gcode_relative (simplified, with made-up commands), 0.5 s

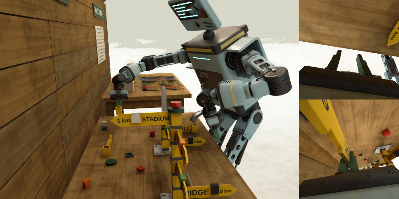R 613 -247 156, 22 55 -81, -93 37 0, 5. L 325 365 112, -24 11 -96, -43 -90 0, 44. Base. Camera 1103 1367 610, -39 -89 -23, -91 41 -4

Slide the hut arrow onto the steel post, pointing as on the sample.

T1 G91 G1 X-34.9 Y93.7 Z106.2 A0.0 B0.0 C0.0 S0.0
